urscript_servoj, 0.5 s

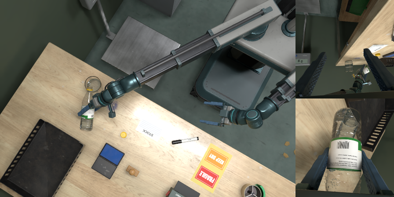R joints 32 163 163 -2 -40 97, 820 -655 80, 64 -42 -65, 50 -42 76, 58. L joints -20 26 30 44 -64 -65, 528 -161 80, 20 -74 -65, 96 27 0, 80. Torso joints 626. Camera 797 -322 1401, -14 -8 -99, -51 86 0
servoj([0.5570, 0.163, 0.163, -0.0299, -0.7004, 1.6851]) # right
rq_move(69) # right
servoj([-0.3478, 0.026, 0.030, 0.7671, -1.1124, -1.1429]) # left
rq_move(0) # left
set_torso([0.626])

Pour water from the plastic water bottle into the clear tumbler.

servoj([0.5532, 0.159, 0.159, -0.0270, -0.6604, 1.4837]) # right
rq_move(78) # right
